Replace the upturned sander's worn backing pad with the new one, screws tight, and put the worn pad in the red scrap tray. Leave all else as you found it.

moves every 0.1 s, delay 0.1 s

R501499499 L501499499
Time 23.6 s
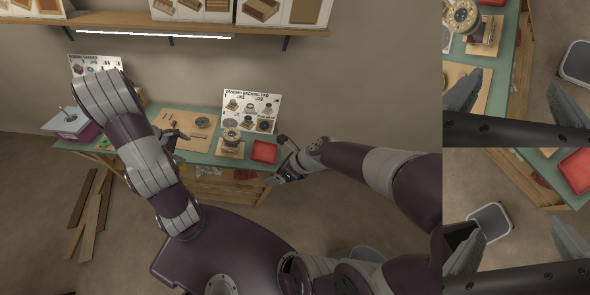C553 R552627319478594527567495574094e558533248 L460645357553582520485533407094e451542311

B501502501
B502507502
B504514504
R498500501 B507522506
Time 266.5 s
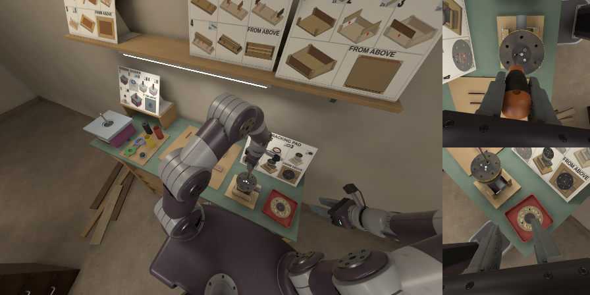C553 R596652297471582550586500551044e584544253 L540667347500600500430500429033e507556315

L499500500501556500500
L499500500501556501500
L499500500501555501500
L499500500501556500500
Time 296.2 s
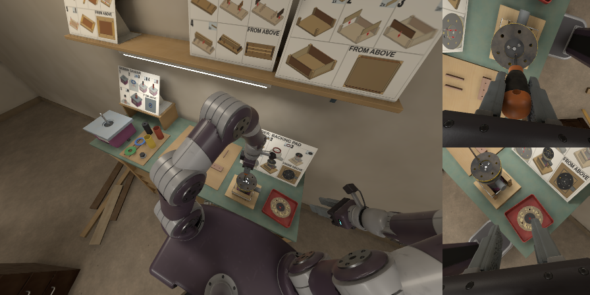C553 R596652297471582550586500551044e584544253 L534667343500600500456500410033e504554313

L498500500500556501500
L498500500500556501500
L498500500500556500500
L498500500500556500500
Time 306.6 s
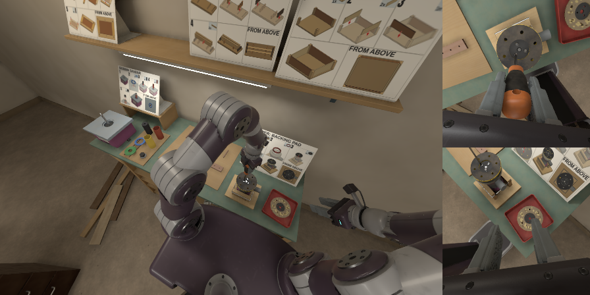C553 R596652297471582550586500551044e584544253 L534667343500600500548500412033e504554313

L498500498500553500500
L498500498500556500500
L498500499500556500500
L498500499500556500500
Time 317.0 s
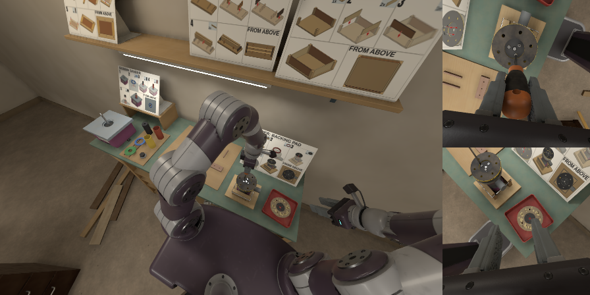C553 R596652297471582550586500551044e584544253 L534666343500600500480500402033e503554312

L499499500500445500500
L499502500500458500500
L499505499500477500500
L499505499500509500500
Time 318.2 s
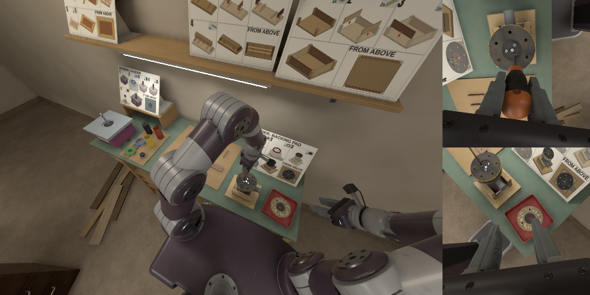C553 R596652297471582550586500551044e584544253 L534668343500600500424500435033e504554313

L498500500500556500500
L498500500500555501500
L499500500501556501500
L499500500501556500500
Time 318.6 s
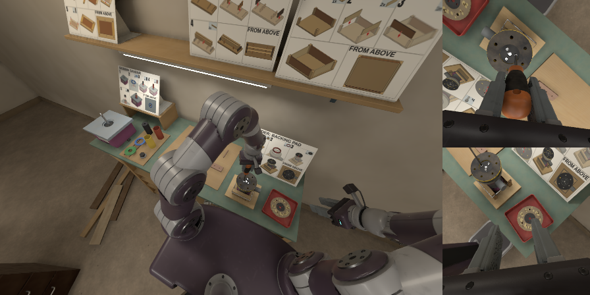C553 R596652297471582550586500551044e584544253 L534668343500600500401500510033e504554313

L499500500501556500500
L499500501500556500500
L499500501500556500500
L500500500501556500500
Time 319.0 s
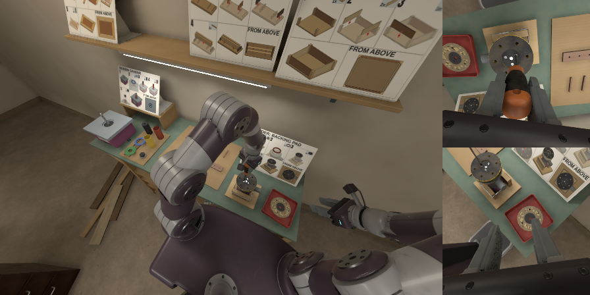C553 R596652297471582550586500551044e584544253 L534668344500600500439500579033e504554313

R499499499 L500500499501556500500
L500500499501556500500
L500500500500556500500
L500500500500556500500
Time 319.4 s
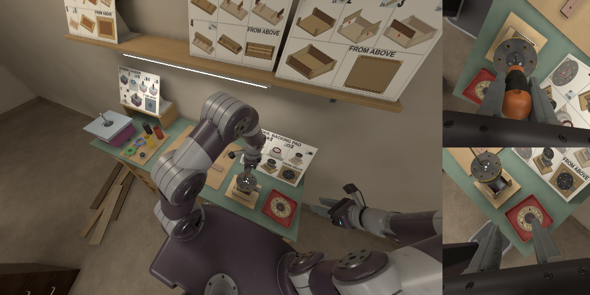C553 R596652297471582550586500551044e584544253 L534668344500600500517500599033e504555313

L500500499500555500500
L500500499500555500500
L500500498500553500500
L499500498500534499500
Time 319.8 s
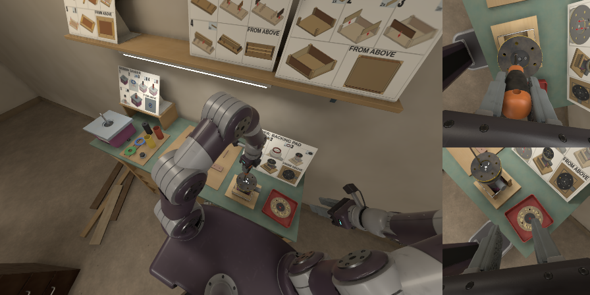C553 R596652297471582550586500551044e584544253 L534668344499600500582501557033e504555313

L499500499500513499500
L499500499
hold
L499500499500498500500
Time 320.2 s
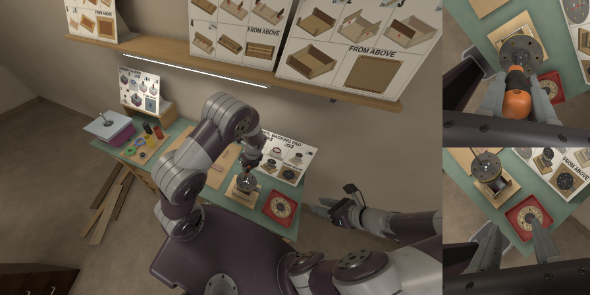C553 R596652297471582550586500551044e584544253 L534668344500600501592500539033e504555313

L499496499500491500500
L498493500500482499500
L498494500499466499500
L498497500499451499500
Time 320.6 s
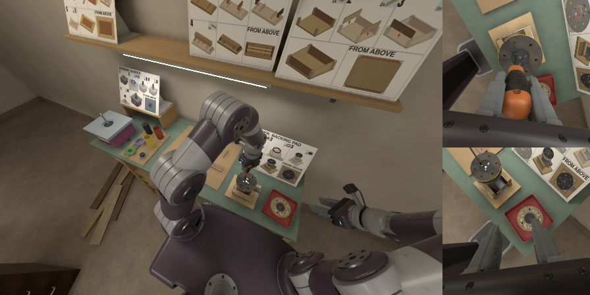C553 R596652297471582550586500551044e583544253 L534666344500600500584500555033e503554313

L498499499500444500500
L498499499500442500500
L498499498500443500500
L498499499499443499500
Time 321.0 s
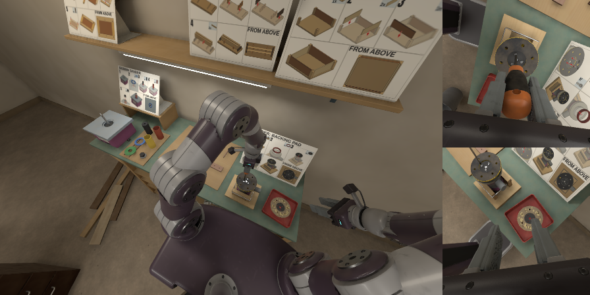C553 R596652297471582550586500551044e583544253 L534666344500600500518500598033e503554313

L498499498499443499500
L499499499500442500500
L499499498500443500500
L499499498500443499500
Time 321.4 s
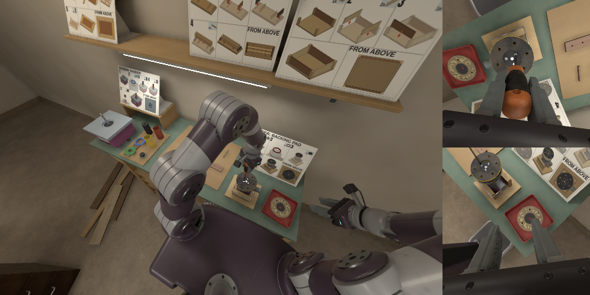C553 R596652297471582550586500551044e584544253 L534666344499600500440500580033e503554313

L499499498500443499500
L499499499500443499500
L500499499500443499500
L500499499499442499500
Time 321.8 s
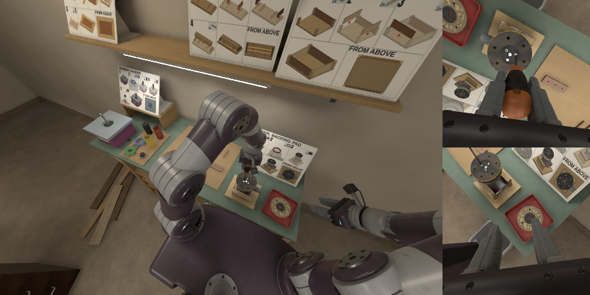C553 R596652297471582550586500551044e583544253 L533666343500600500400500509033e503554312

L500499499499442499500
L499499499500443500500
L499499499500443500500
L500499499500443499500
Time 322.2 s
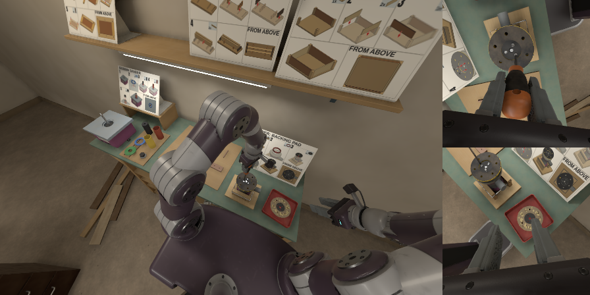C553 R596652297471582550586500551044e583544253 L534666343500600500426500432033e503554312

L500499499500443499500
L499499500500442500500
L499499500500442500500
L499499500500445500500
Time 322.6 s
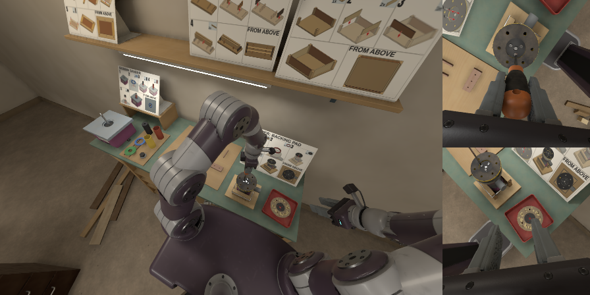C553 R596652297471582550586500551044e583544253 L534666343500600500501500400033e503554313

L499503500500458500500
L499506500500477500500
L499505499501510500500
L498502498501540500500
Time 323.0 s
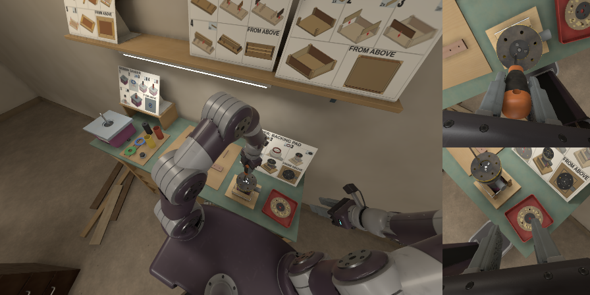C553 R596652297471582550586500551044e583544253 L534668344499600500548500412033e504555313

L498501498500555500500
L498501499500557500500
L498501499500558500500
L498501499500559500500
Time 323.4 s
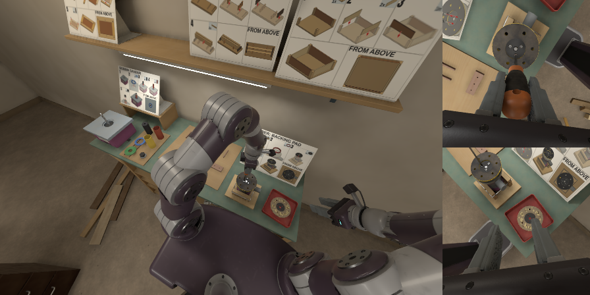C553 R596652297471582550586500551044e584544254 L534668343500600500474500403033e504555313

L498501499500558501500
L498501500500558501500
L498501500500559500500
L498501500500559500500
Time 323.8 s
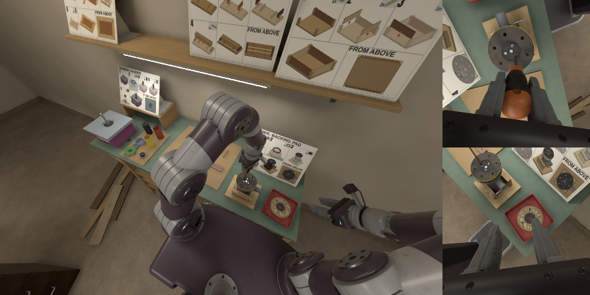C553 R596652297471582550586500551044e584544254 L534668343500600500411500454033e504555313

L498501500501558500500
L498501500501558500500
L499501500501559501500
L499501501501558501500
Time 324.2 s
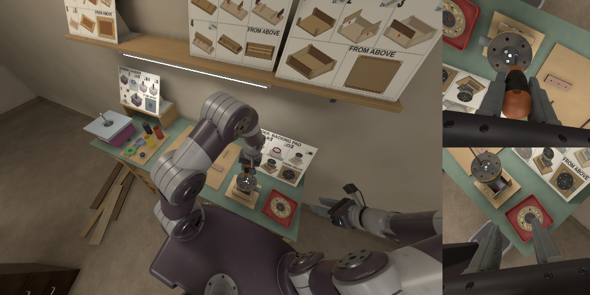C553 R596652297471582550586500551044e584544254 L534668343500600500406500535033e504554313

L499501501500558500500
L499501501500558500500
L500501500501559500500
L500501500501559500500
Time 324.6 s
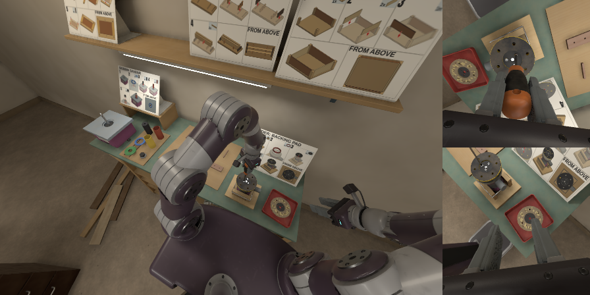C553 R596652297471582550586500551044e584544253 L534668344500600500463500593033e504555314

L500501499501558500500
L500501499501558500500
L500501499500558500500
L500501500500559500500
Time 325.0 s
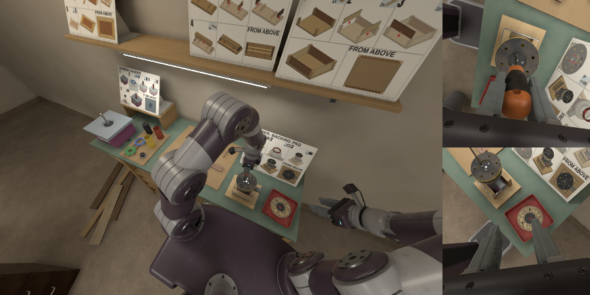C553 R596652297471582550586500551044e584544254 L534668344499600501543500590033e504555314

L500501499500560500500
L500501499500560500500
L499501498500559500500
L499501498500556500500
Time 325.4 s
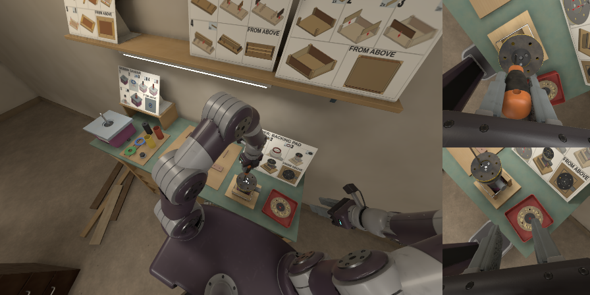C553 R596652297471582550586500551044e584544253 L534668344499600500595501530033e505555314

L499501498500538500500
hold
L499501499500506499500
hold
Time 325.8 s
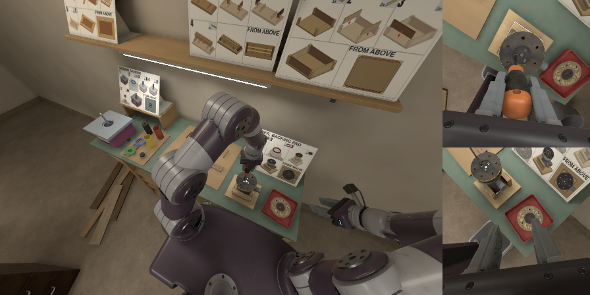C553 R596652297471582550586500551044e584544254 L534668344499600501600501490033e504555313

hold
L499498499499501500500
L499494499499498500500
L499491499500495500500
L499489498500492499500
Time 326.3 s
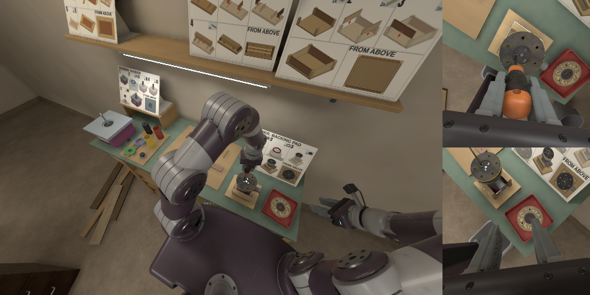C553 R596652297471582550586500551044e583543253 L534668343499600500600501491033e504554313

L499494498500484499500
L499497499499473500500
L500499499499458500500
L501500499500447500500
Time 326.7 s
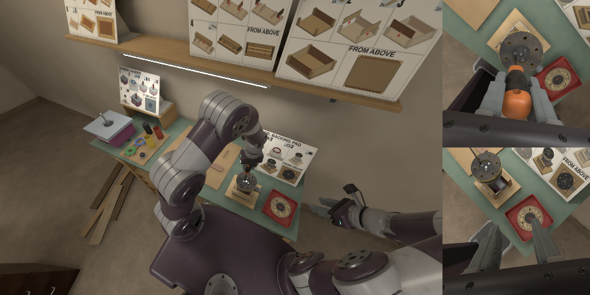C553 R596651297471582550586500551044e584543254 L534665344500600500599500515033e503553313

L502500498500442500500
L502499497500440500500
L501498497500440499500
L501498498500441499500
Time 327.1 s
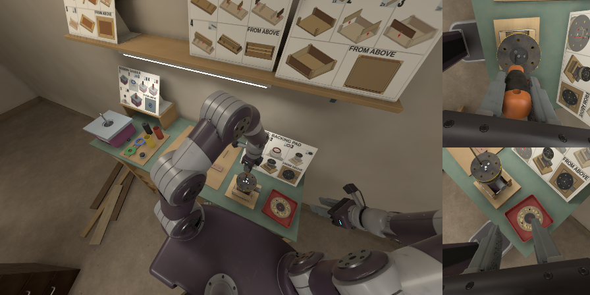C553 R596652297471582550586500551044e583544253 L535665343499600500557500582033e504553312

L501499498499441499500
L501499498499440500500
L501499498499439500500
L501499498500440499500
